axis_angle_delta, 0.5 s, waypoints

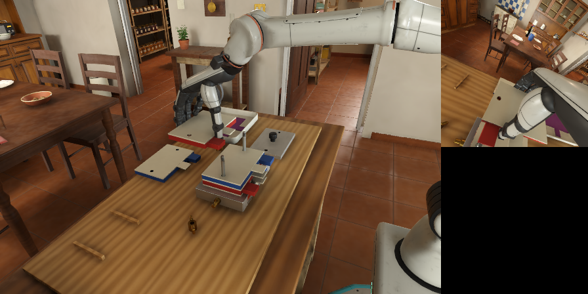R 696 35 203, 3 14 -99, 99 -14 1, 115, tips 20 -3 178, 30 132 179, 6 135 178, -18 138 173, -39 130 154. Base. Camera 302 627 566, 41 -75 -52, -89 -46 -5

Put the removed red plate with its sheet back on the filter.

position: -9.3 0.2 0.8; rotation: 0.06 0.77 0.64 1.2; gripper: 10.0; thumb: -0.1 3.8 0.1; index: -0.1 -2.2 0.1; middle: 0.0 -1.2 0.0; ring: 0.0 -0.5 0.0; little: -0.1 0.4 -0.2
base: 0.0 0.0 0.0
